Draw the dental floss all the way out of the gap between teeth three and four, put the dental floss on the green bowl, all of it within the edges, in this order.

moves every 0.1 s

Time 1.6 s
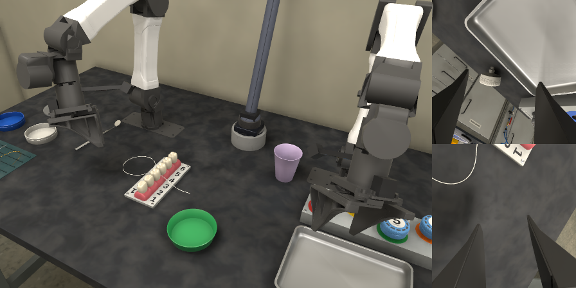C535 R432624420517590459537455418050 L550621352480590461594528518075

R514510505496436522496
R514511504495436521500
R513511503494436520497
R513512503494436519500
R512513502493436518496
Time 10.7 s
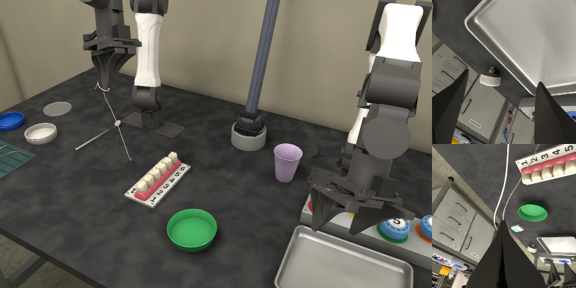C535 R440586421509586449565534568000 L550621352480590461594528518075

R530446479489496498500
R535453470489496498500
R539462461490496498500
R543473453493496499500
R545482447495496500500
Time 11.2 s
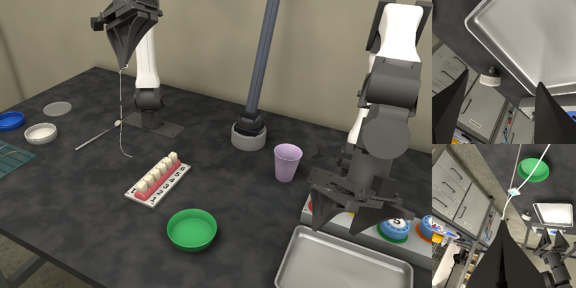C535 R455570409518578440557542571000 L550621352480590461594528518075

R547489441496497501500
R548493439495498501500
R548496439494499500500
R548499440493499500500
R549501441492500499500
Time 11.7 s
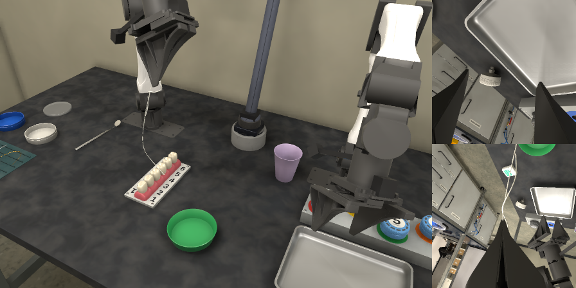C535 R475570389522577440551544574000 L550621352480590461594528518075

R549503443491500499500
R544504448491501499500
R537503455491502499500
R526500464
R518497473493503498500
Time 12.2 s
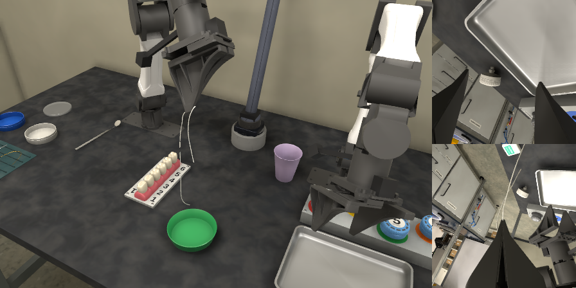C535 R490573374524573436549548573000 L550621352480590461594528518075

R510495481
hold
hold
hold
hold
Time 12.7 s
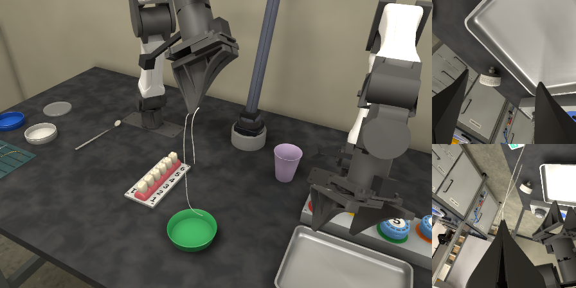C535 R491572372524571434550549572000 L550621352480590461594528518075

hold
hold
hold
hold
R502507494500502501500
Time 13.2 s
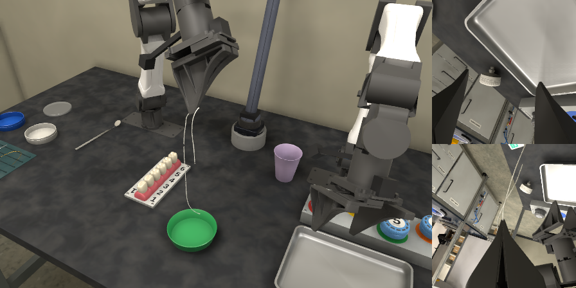C535 R491572372524571434550549572000 L550621352480590461594528518075

R500517495502503501500
R498529495506507497500
R496541495510512493500
R497544496511517489500
R500542494511520485500
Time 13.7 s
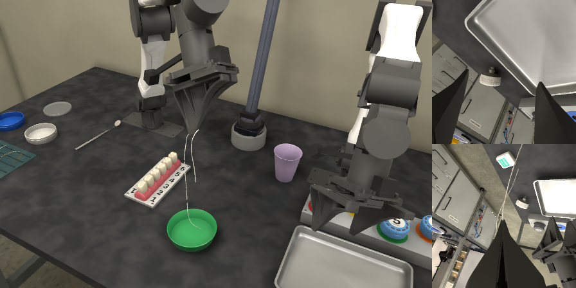C535 R489584372520578441557540572000 L550621352480590461594528518075

R505544489511521484500
R509546484511521484500
R510544478510522483500
R506545475511523483500
R498544481511525484500
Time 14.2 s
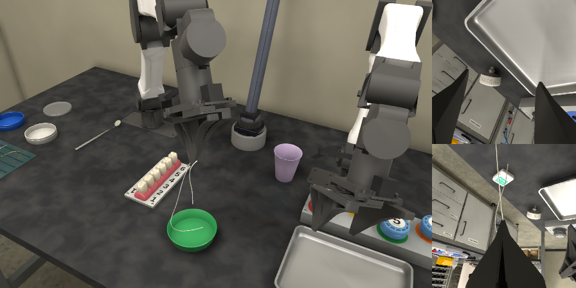C535 R490598368518582446577522560000 L550621352480590461594528518075

R491539489510527484500
R488526498507527483500
R488520506505527483500
R491517512505526483500
R495510514502525483500
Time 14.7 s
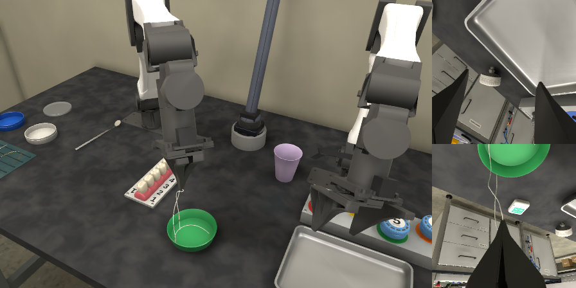C535 R484613370513588454593505536000 L550621352480590461594528518075

R502505513500524483500
R507508512500523483500
R514514511501521483500
R520521510503520484500
R524528507505519485500
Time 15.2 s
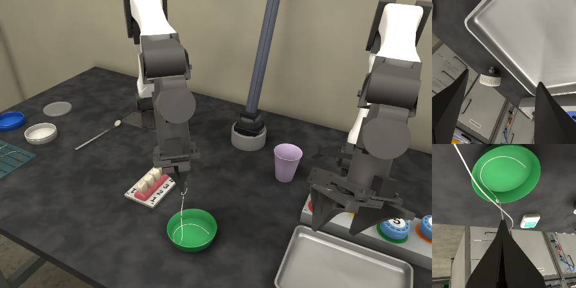C535 R485621377514590458599491513000 L550621352480590461594528518075

R527533502506519486500
R528535493506520486500
R528540485506521487500
R521544479507523487500
R511545478507525488500
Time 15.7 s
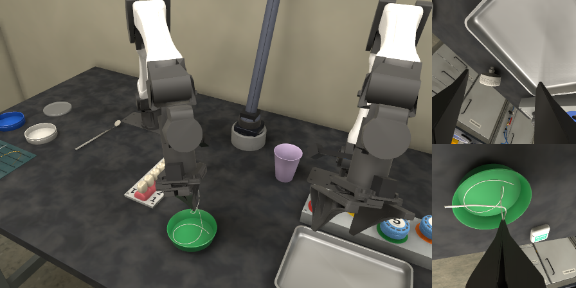C535 R491633375515591461597480490000 L550621352480590461594528518075

R504543486507527488500
R500541493507527489500
R498534497506522491500
R498528500505515493500
hold
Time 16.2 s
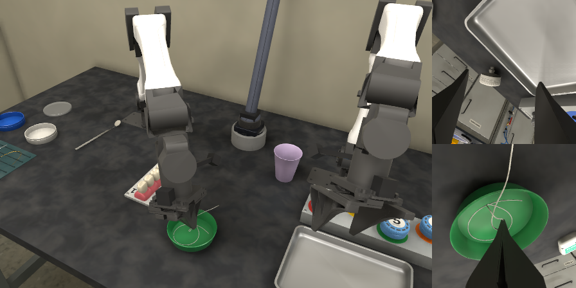C535 R490643374513593465590474466000 L550621352480590461594528518075

R503512498
hold
hold
hold
hold
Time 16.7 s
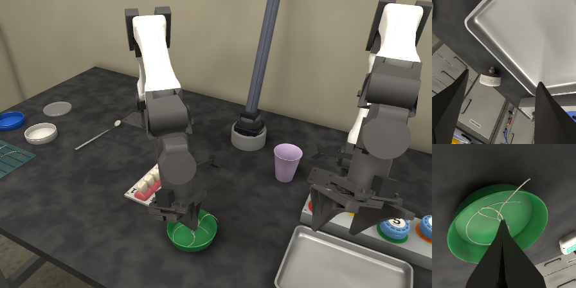C535 R490644373514592464589473464000 L550621352480590461594528518075

hold
hold
hold
hold
hold
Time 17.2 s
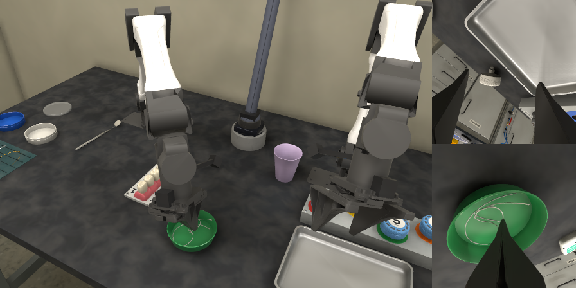C535 R490644373514592464589473464000 L550621352480590461594528518075

hold
hold
hold
hold
hold
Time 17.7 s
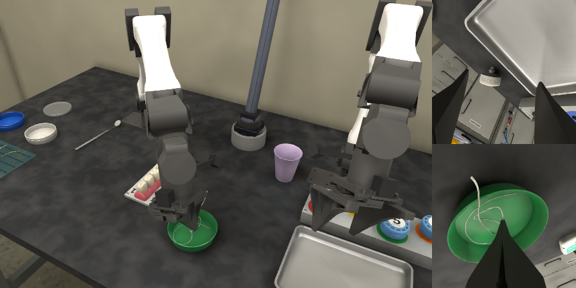C535 R490644373514592464589473464000 L550621352480590461594528518075

hold
hold
hold
hold
hold
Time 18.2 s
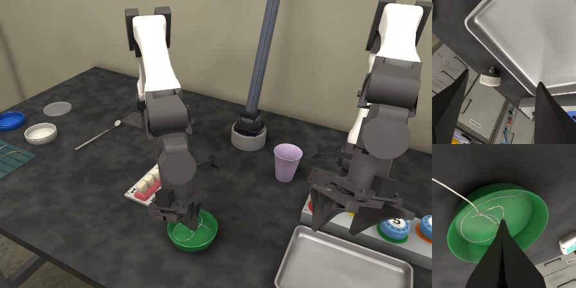C535 R490644373514592464589473464000 L550621352480590461594528518075

hold
hold
hold
hold
hold
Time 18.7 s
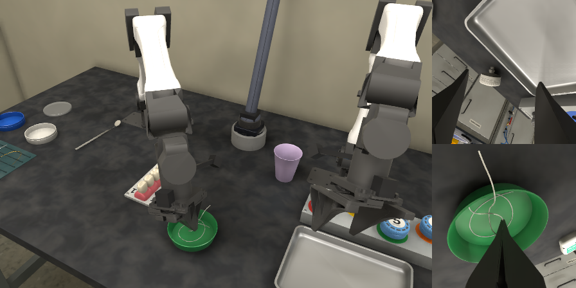C535 R490644373514592464589473464000 L550621352480590461594528518075

hold
hold
hold
hold
hold
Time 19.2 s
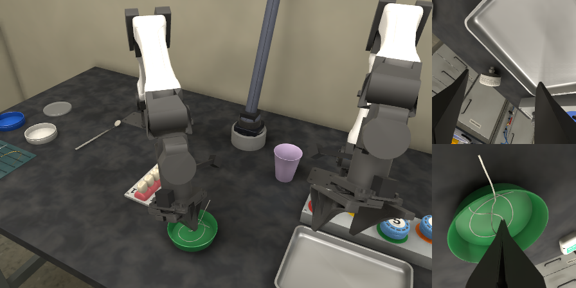C535 R490644373514592464589473464000 L550621352480590461594528518075

hold
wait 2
R495507495503499500500
R489505489504497501500
R485504481
R483503478504497501500
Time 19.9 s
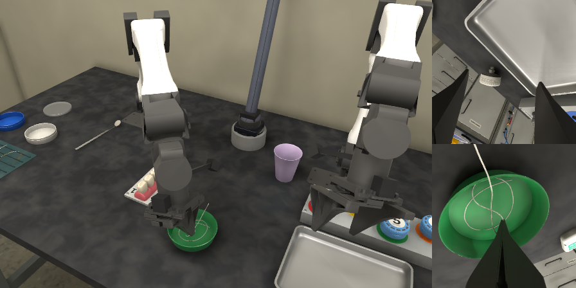C535 R488644369513592464590473464000 L550621352480590461594528518075

R487503485
hold
hold
hold
R500508506
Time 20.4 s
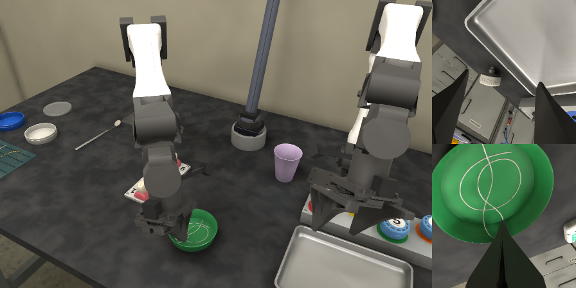C535 R486643365512593465590475465000 L550621352480590461594528518075

hold
hold
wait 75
R502512504502498500500
R503516506502499499522
R504517506
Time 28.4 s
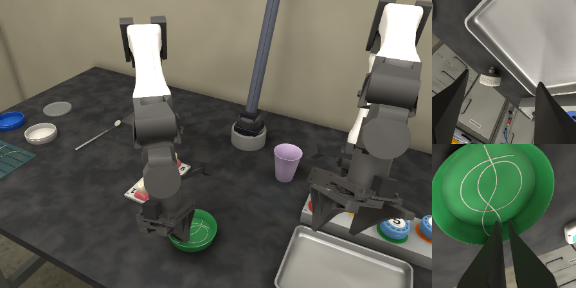C535 R486644366512593465590475465020 L550621352480590461594528518075

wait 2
R503506499
R503500500
R502489500499499499500
R502469498496499498500
R502448498494499498504
R500434503493498499500
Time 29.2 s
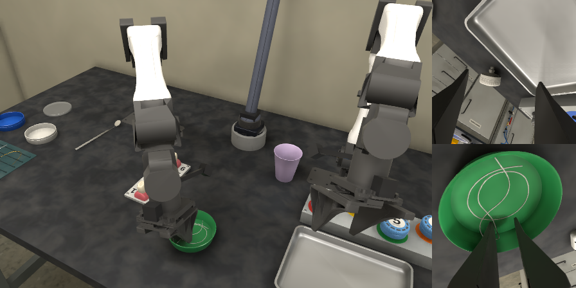C535 R485644367512594467590476464026 L550621352480590461594528518075

R498425511493496499509
R494429528495492502500
R489442546499489505508
R485454555502487507500
R483464558504487509500
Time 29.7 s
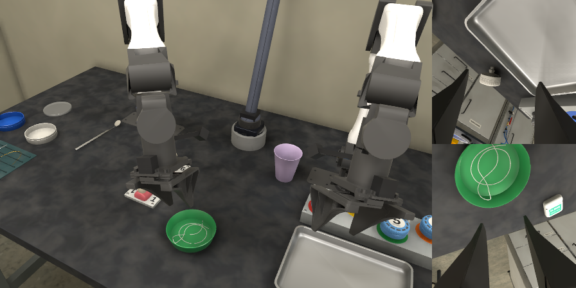C535 R484622373514591460592474472043 L550621352480590461594528518075

R485474550505489509500
R489481538504491508500
R492488527
R494494520503495505503
hold
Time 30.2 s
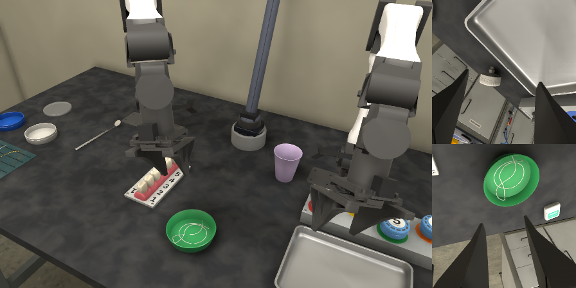C535 R481615384512592463596479479046 L550621352480590461594528518075

hold
hold
hold
hold
hold
